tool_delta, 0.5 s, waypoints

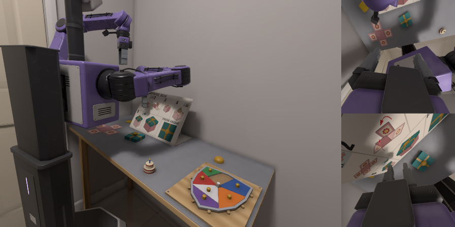R -157 216 1034, 10 99 1, 27 -1 -96, 28. L -268 -42 907, 0 100 0, 42 0 -91, 94. Base. Camera 399, 2 24 97, 100 -8 0

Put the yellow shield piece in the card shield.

R425312497506502469500 L500500500500500500500 B500500500
